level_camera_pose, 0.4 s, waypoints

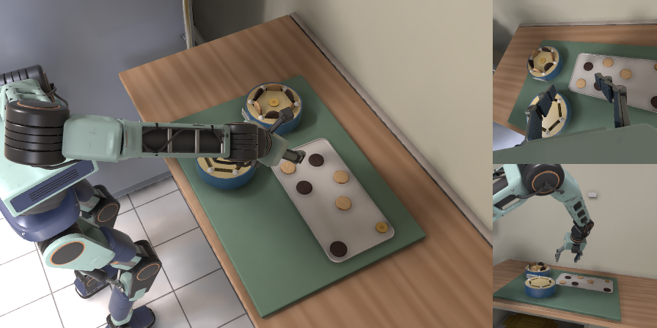R 95 998 762, 34 76 56, 81 6 -58, 92. Camera 1180, 1 82 58, 100 -1 0
R524750441534576556581506442092

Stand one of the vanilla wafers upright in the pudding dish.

R529774447535556575591501458057
